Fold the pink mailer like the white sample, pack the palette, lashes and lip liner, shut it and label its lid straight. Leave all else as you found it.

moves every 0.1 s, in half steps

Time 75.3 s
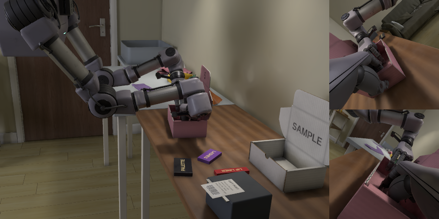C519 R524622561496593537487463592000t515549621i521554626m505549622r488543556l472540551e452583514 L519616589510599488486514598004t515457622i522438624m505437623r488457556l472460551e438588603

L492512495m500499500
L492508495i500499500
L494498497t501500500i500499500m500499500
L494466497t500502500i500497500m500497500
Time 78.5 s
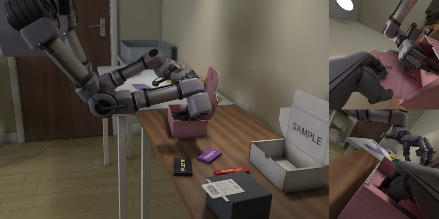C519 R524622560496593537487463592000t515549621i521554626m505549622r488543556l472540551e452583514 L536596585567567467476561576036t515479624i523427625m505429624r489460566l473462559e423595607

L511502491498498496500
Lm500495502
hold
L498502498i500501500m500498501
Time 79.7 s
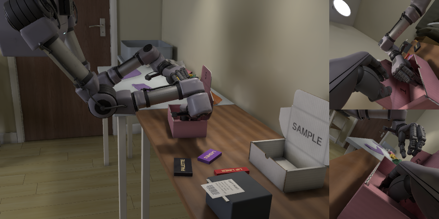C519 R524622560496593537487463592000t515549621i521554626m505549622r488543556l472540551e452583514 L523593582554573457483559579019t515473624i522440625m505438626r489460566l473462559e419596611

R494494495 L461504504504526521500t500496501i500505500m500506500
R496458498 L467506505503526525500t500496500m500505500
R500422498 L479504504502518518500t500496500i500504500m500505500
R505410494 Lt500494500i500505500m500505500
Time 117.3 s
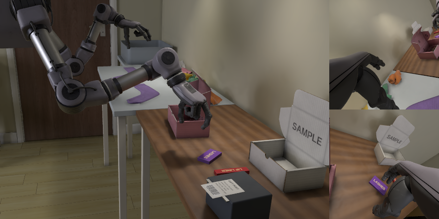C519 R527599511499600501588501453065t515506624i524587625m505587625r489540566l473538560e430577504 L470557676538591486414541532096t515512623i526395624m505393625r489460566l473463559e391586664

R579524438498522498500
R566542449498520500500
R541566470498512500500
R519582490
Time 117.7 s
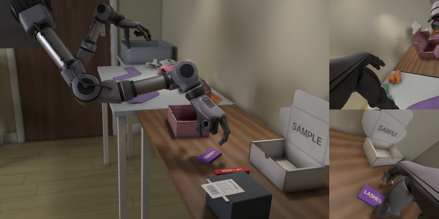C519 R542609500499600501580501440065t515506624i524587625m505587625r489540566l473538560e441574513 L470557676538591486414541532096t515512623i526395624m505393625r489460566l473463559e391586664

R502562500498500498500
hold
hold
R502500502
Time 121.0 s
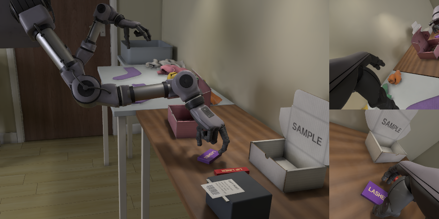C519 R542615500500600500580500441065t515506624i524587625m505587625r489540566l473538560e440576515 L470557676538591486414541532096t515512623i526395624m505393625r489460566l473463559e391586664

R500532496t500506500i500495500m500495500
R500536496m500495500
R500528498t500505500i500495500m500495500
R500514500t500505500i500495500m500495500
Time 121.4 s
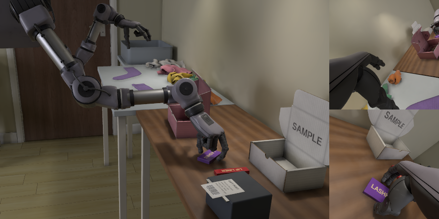C519 R542621500500600500580500441054t515512624i524582625m505582625r489540566l473538560e440577517 L470557676538591486414541532096t515512623i526395624m505393625r489460566l473463559e391586664

Ri500495500m500495500
Rt500504500i500495500m500495500
Rt500504500i500495500m500495500
Rt500504500i500495500m500495500
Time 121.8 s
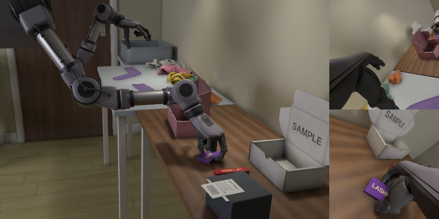C519 R542622500500600500580500441044t515517624i523576625m505576625r489540566l473538560e440577517 L470557676538591486414541532096t515512623i526395624m505393625r489460566l473463559e391586664

Rt500499500i500495500m500495500
Rt501503500i500499500m500499500
Rt501509499i500497499m500498499r500500498l500500498
Rt501515498i500496499m500497499r500500497
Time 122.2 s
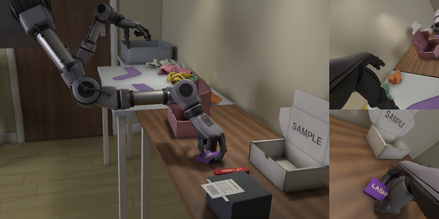C519 R542622500500600500580500441042t515517624i523574626m505574625r489540565l473538559e440577517 L470557676538591486414541532096t515512623i526395624m505393625r489460566l473463559e391586664

Ri500495499m500495498l500500497
Rt501513498i499493499m500493498r500500497
Rr500500497l500500498
Rt501513498l500500498
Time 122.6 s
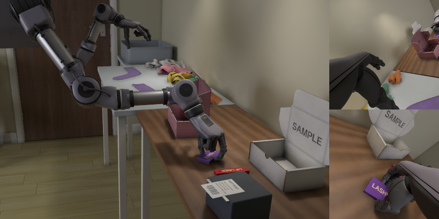C519 R542622500500600500580500441040t515518624i523574625m505574625r489540561l473538556e440577517 L470557676538591486414541532096t515512623i526395624m505393625r489460566l473463559e391586664

Rr500500497l500500498
R500498498
R502498498r500501497l500501498
hold
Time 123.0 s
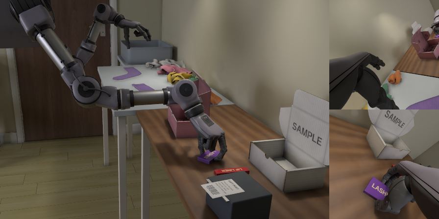C519 R542622499500600500580500441040t515518624i523574625m505574625r489540558l473538554e440577517 L470557676538591486414541532096t515512623i526395624m505393625r489460566l473463559e391586664

hold
Rr500501499l500501498
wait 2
Rr500501499l500501499
R500496500
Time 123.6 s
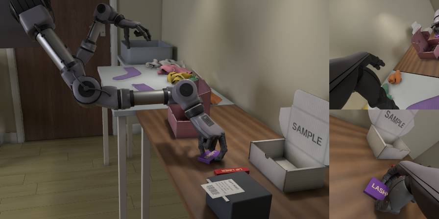C519 R542622499500600500580500441040t515518624i523574625m505574625r488542556l472540551e440577517 L470557676538591486414541532096t515512623i526395624m505393625r489460566l473463559e391586664

R500478500
R500452498
R498422500
R491402507
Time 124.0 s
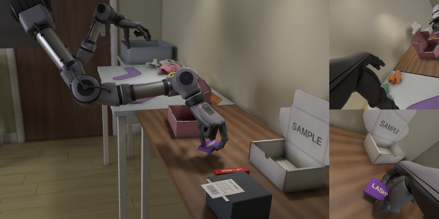C519 R542609500500600500580500441040t515518624i523574625m505574625r488543556l472540551e440575514 L470557676538591486414541532096t515512623i526395624m505393625r489460566l473463559e391586664

R469412529500496500500
R442440552500494500500
R420470570500490502500
R414490575502490502500
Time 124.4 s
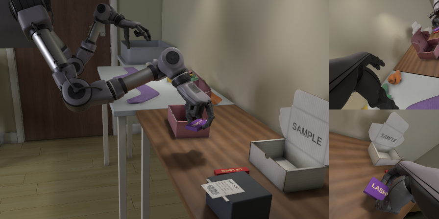C519 R529598511501600499583499445040t515518624i523574625m505574625r488543556l472540551e434577509 L470557676538591486414541532096t515512623i526395624m505393625r489460566l473463559e391586664

R415498579502488502500
R419498582502486502500
R432500591502480502500
R449502601500474502500
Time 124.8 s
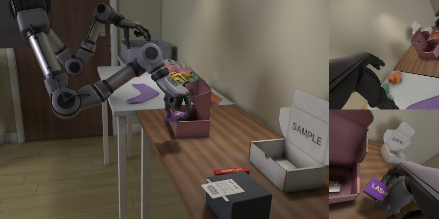C519 R515597526501600500588499453040t515518624i523574625m505574625r488543556l472540551e423586513 L470557676538591486414541532096t515512623i526395624m505393625r489460566l473463559e391586664

R468504611500466502500
R484504613502462502500
R503504607502462500500
R520506595500468500500
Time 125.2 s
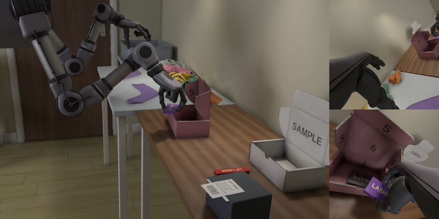C519 R511598552500600500598500481040t515518624i523574625m505574625r488543556l472540551e420593535 L470557676538591486414541532096t515512623i526395624m505393625r489460566l473463559e391586664

R553510572500480500500
R580516545502492500500
R578530520
R559546510
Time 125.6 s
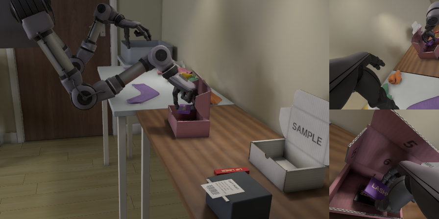C519 R524602560500600500599500487040t515518624i523574625m505574625r488543556l472540551e429590548 L470557676538591486414541532096t515512623i526395624m505393625r489460566l473463559e391586664

R530564505
R508570501
R500560498
R498542496
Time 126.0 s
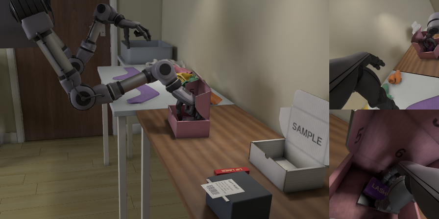C519 R528616561500600500599500487040t515518624i523574625m505574625r488543556l472540551e427590548 L470557676538591486414541532096t515512623i526395624m505393625r489460566l473463559e391586664

R500520498
hold
hold
R500500500
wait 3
Rt500510498i500495499m500495499
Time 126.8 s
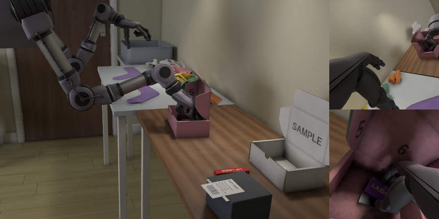C519 R528618561500600500599500487040t515518624i523574625m505574625r488543556l472540551e426591548 L470557676538591486414541532096t515512623i526395624m505393625r489460566l473463559e391586664

Rt500503500i500498500m500498500
Rt500499500i500501500m500501500
hold
Ri500501500m500501500
Rt500499500i500501500m500501500
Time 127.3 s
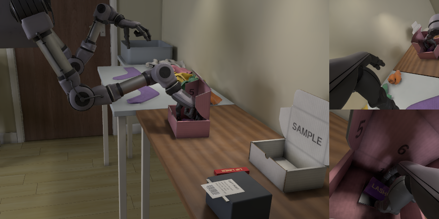C519 R528618561500600500599500487044t514516624i523575625m505575625r488543556l472540551e426591548 L470557676538591486414541532096t515512623i526395624m505393625r489460566l473463559e391586664

Rt500497500i500503500m500503500
Rt500494500i501506500m500506500r500499503l500499502
Rt501496500r500498506l500499504
Rt501498500r500498508l500499505
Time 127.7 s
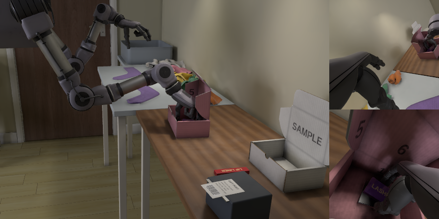C519 R528618561500600500599500487053t515512624i524580625m505580625r488541558l472539553e426591548 L470557676538591486414541532096t515512623i526395624m505393625r489460566l473463559e391586664

Rl500499505
Rr500499504l500499504
Rt500501500l500499503
Rr500500502l500499502
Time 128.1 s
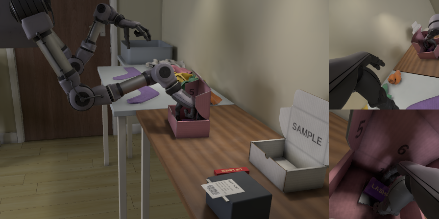C519 R528618561500600500599500487054t515512624i524581625m505581625r489540565l473538558e426591548 L470557676538591486414541532096t515512623i526395624m505393625r489460566l473463559e391586664

R500498500
R500480500
R500456500
R500430500
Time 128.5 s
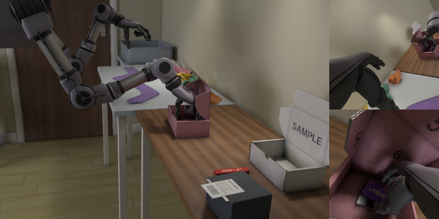C519 R527611561500600500599500487054t515512624i524581625m505581625r489540566l473538559e428590548 L470557676538591486414541532096t515512623i526395624m505393625r489460566l473463559e391586664

R494422497
R463436490
R425462482
R404480478
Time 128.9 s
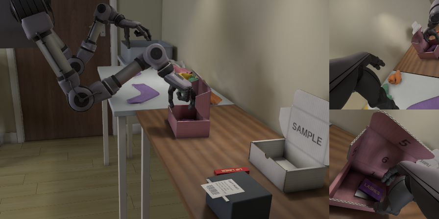C519 R520600559501600500599499487054t515512624i524581625m505581625r489540566l473538559e426591546 L471557676538591486414541532096t515512623i526395624m505393625r489460566l473463559e391586664

R408486478
R441492486
hold
hold
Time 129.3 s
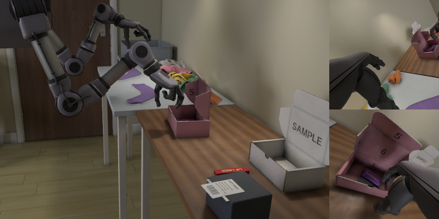C519 R507598556500600500599500487054t515512624i524581625m505581625r489540566l473538559e417595542 L470557676538591486414541532096t515512623i526395624m505393625r489460566l473463559e391586664

hold
hold
hold
hold
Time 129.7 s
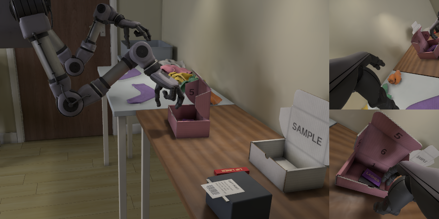C519 R507598556500600500599500487054t515512624i524581625m505581625r489540566l473538559e417595542 L470557676538591486414541532096t515512623i526395624m505393625r489460566l473463559e391586664

B499498503
B494490514
B487478532
B481466548
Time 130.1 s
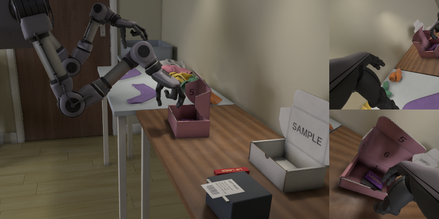C519 R508598559500600500600500493054t515512624i524581625m505581625r489540566l473538559e419595540 L464557676539591488413541526096t515512623i526395624m505393625r489460566l473463559e387586661

B476458559
B476456561
B478459557
B482468546
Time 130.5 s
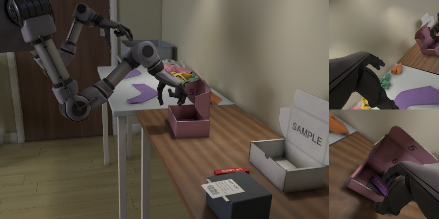C519 R510598564500600500599500510054t515512624i524581625m505581625r489540566l473538559e425595531 L446557672540591495409541511096t515512623i526395624m505393625r489460566l473463559e373586644

B488480530
hold
hold
hold
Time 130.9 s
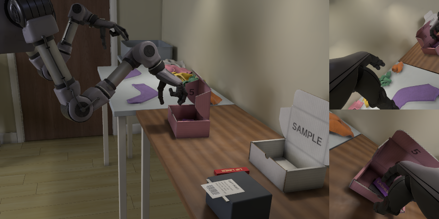C519 R510598566500600500599500514054t515512624i524581625m505581625r489540566l473538559e428595529 L443557671541591497409541508096t515512623i526395624m505393625r489460566l473463559e369586639

hold
hold
hold
hold
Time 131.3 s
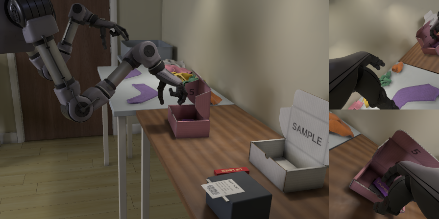C519 R510598566500600500599500514054t515512624i524581625m505581625r489540566l473538559e427595529 L443557671540591497409541508096t515512623i526395624m505393625r489460566l473463559e370586639

hold
hold
R501500492500502500500
R501500454500512500500t500504500i500496500m500496500
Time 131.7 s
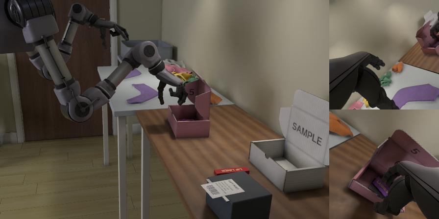C519 R510598565500600500599500512054t515513624i524581625m505581625r489540566l473538559e428595528 L443557671540591497409541508096t515512623i526395624m505393625r489460566l473463559e369586639

R503500412500522500500t500503500i500499500m500499500
R504498388500528500500t500507499i500497499m500497499r500500498l500500499
R504498386500530500500t500502500i500498500m500498500r500499500l500500501
R506500388500530500500t500502500r500500501l500500501
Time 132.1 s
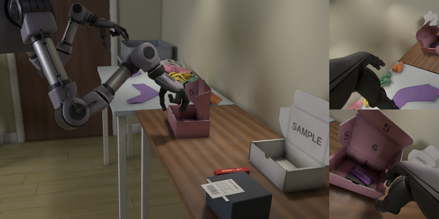C519 R511598545500600500600500494045t515518624i523578625m505578625r489540565l473538559e431590501 L443557671541591496409541508096t515512623i526395624m505393625r489460566l473463559e369586639

R509500392500530500500t500505500i500496500m500496500r500500499l500500499
R521498400500532500500t499500500i500499500m500499500r500501500l500500499
R534498407500536500500t500499500l500501500
R545500420500540500500r500500501l500500501
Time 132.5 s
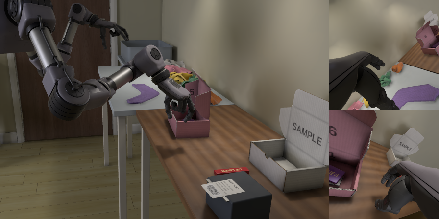C519 R517598521500600500594500467043t515518624i523576625m505576625r489540565l473538559e438568469 L443557671541591496409541508096t515512623i526395624m505393625r489460566l473463559e369586639

R549500433500540500500
R551502437500538500500t500499500
R553502435498538500500
R555502434498538500500
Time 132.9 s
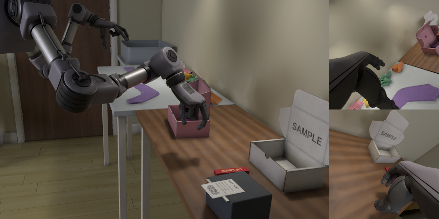C519 R528599507500600500581501441044t515517624i523576625m505576625r489540566l473538560e444562468 L443557671541591497409541508096t515512623i526395624m505393625r489460566l473463559e369586639

R555502436498538500500
R553502437498538500500
R551502437498538498500
R553502437498538498500
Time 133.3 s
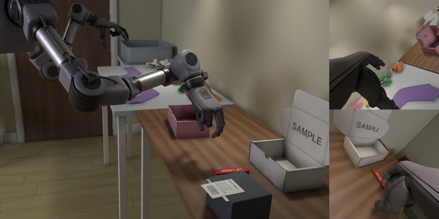C519 R540599493500600500562500421044t515517624i523576625m505576625r489540566l473538560e450565476 L443557671541591497409541508096t515512623i526395624m505393625r489460566l473463559e369586639

R553502437498538500500
R555504437498538500500
R553506437498538500500
R548524443498534500500
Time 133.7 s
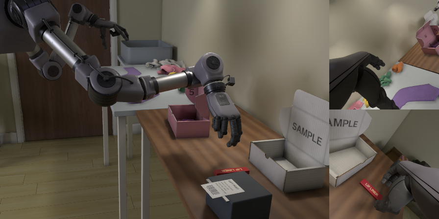C519 R551600479499600501537501407044t515517624i523576625m505576625r489540566l473538560e459565489 L443557671541591497409541508096t515512623i526395624m505393625r489460566l473463559e370586639

R544544450498530498500
R527568471498520500500
R509576491
R500556502
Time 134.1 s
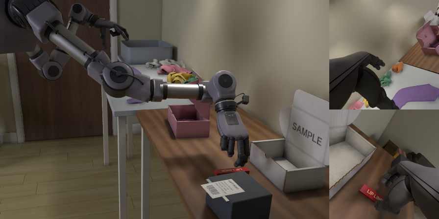C519 R556613474499600501526501403044t515517624i523576625m505576625r489540566l473538560e467562502 L443557671541591497409541508096t515512623i526395624m505393625r489460566l473463559e370586639

R500522504
hold
hold
hold
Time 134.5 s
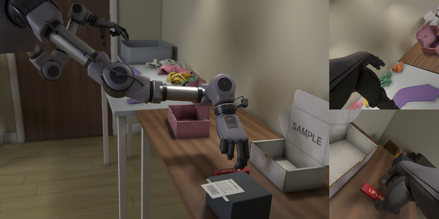C519 R556614474500600500526500403044t515517624i523576625m505576625r489540566l473538560e467563503 L443557671541591497409541508096t515512623i526395624m505393625r489460566l473463559e370586639

hold
hold
R500500502
hold
hold
